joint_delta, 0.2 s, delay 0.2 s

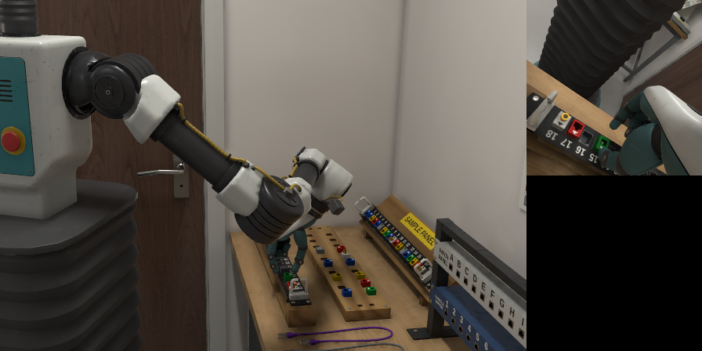R joints 4 49 92 85 -108 -105, 305 -410 76, -1 1 -100, -41 91 1, 16, tips 15 25 124, 15 68 126, 6 43 71, -10 40 64, -21 39 59. Torso joints 444. Base. Camera -981 -706 677, 93 25 -28, 26 -96 1

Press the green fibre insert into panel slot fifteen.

R471492529489523509501t500500500i500499500m500500503r500500502l500500500 B500500500
